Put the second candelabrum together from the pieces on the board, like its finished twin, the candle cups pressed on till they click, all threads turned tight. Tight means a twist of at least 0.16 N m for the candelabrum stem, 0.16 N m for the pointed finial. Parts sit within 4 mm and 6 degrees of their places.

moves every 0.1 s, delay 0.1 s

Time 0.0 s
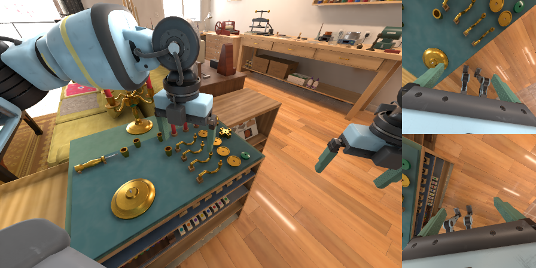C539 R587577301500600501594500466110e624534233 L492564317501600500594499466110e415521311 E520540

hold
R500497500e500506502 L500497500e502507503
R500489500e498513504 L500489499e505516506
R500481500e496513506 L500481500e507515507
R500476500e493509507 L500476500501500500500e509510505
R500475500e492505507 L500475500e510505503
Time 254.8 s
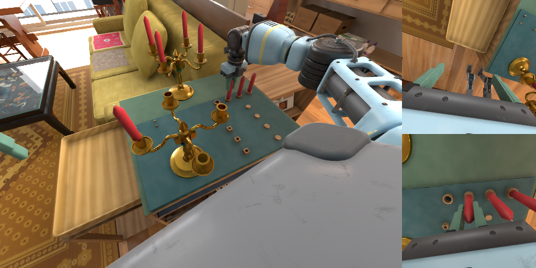C554 R533613398499600500583501556020e575547333 L408559272500600501584499554110e376529206 E468554

R499480499
R495469496
R490464490e506481500
R482463482e506479500
R475468475
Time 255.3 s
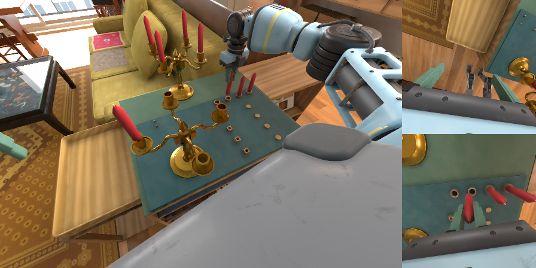C554 R530598395499600501583500556020e577540333 L408559271500600501584499554110e376529206 E468554

R470470471499500500500
R469471470
R469471470499500499500
R470471470
R470471471499500500500e489485500 Le501500500
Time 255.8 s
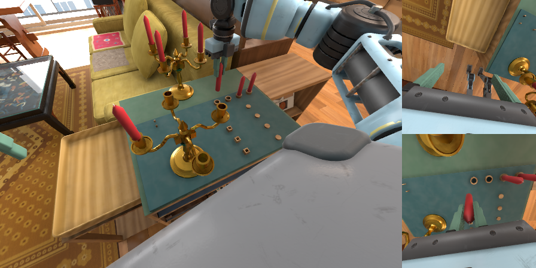C554 R516583381500600500583500555020e577533333 L408559271500600501584499554110e376529206 E468554

R470470471e487482500
R470471470499500500500
R470470471
R470472471499500499500
R469470470
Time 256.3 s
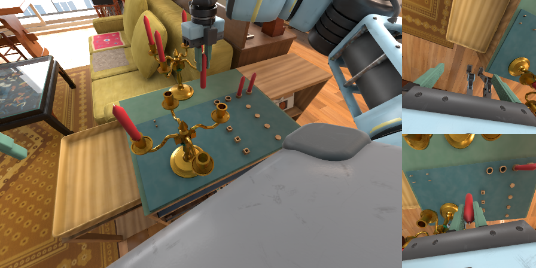C554 R499566363500600499583500555020e570525333 L408559271500600501584499554110e376529206 E468554

R469471470499500500500
R470471470499500500500e477482495
R471471471e474480494
R470471471e472482493
R471475471499500500500e473484492
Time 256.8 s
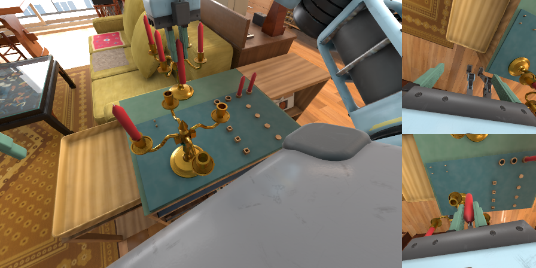C554 R483550347501600498583500555020e557516331 L408558271500600501584499554110e376529206 E468554

R474482474
R484495485
R494508494
R499511500
R500507501
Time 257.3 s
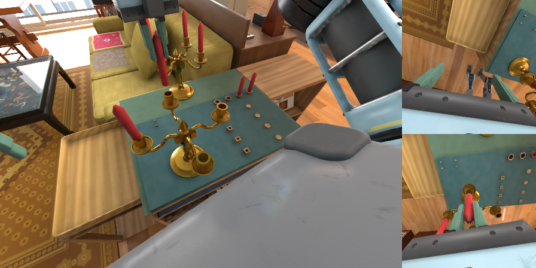C554 R474546338501600497583500555020e547512328 L408558271500600501584499554110e376529206 E468554

R500503500
hold
hold
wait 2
R500507500
R501514500499500500500
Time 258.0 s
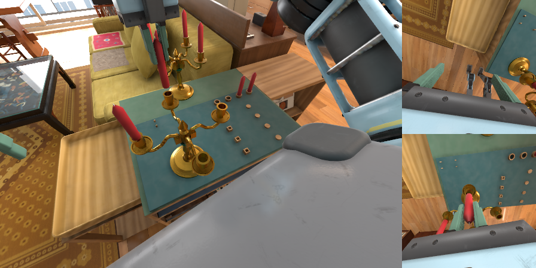C554 R474548338501600497583500555020e547513329 L408558271500600501584499554110e376529206 E468554

R501515500
R500512500
R500509500
R500509500
R500509500
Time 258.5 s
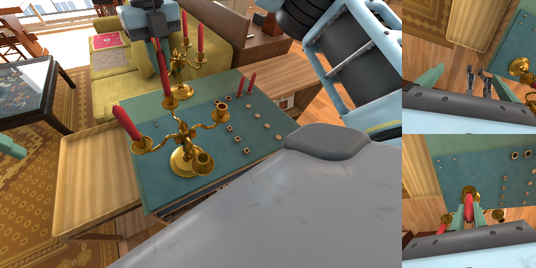C554 R474554338501600496583501555020e548517330 L408558271500600501584499554110e376529206 E468554

R500510499
R500509499
R501508500
R501505500
R500502500
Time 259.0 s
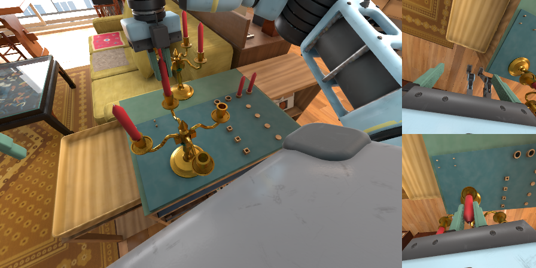C554 R474559338501600496583501555020e549519331 L408558271500600501584499554110e376529206 E468554

hold
hold
R500501500500500499514
hold
R500501500500500500500
hold
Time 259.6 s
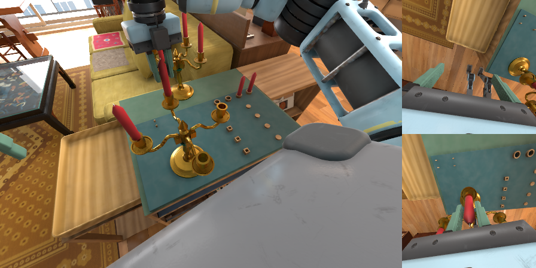C554 R474560338502600496583500555034e549519331 L408558271500600501584499554110e376529206 E468554

hold
hold
R500490500
R500480500e498487496
R500473500
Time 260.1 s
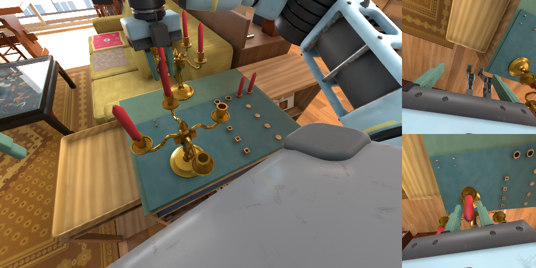C554 R474557338502600496583501555034e549519331 L408558271500600501584499554110e376529205 E468554

R500470500
R503467502e498481493
R508470507e504478492
R520488516502500501500e518490499
R530509526503500502500e532506506
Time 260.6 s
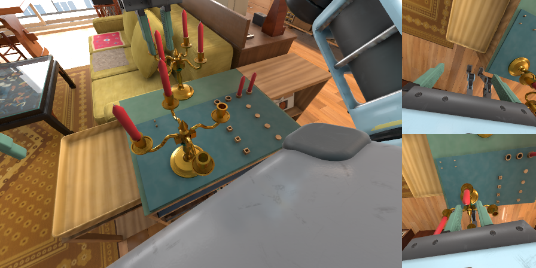C554 R477541340501600497583500555034e548509327 L408558271500600501584499554110e376529206 E468554

R536522531502500502500e537513508
R536524531502500502500
R535524529503500502500
R534524529503500502500
R535523530503500501500
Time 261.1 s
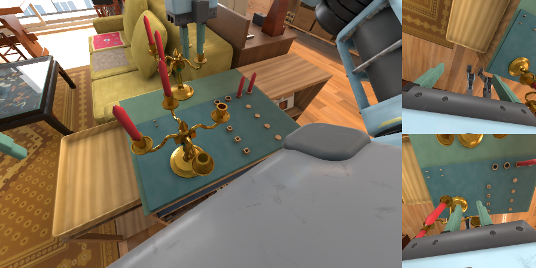C554 R495553356497600502583501555034e567515331 L408559271500600501584499554110e376529206 E468554

R535524530503500501500e529513499
R535524530503500502500e530513497
R535523529503500502503e527514497
R536523530503500502500e525512496
R535523530503500502500
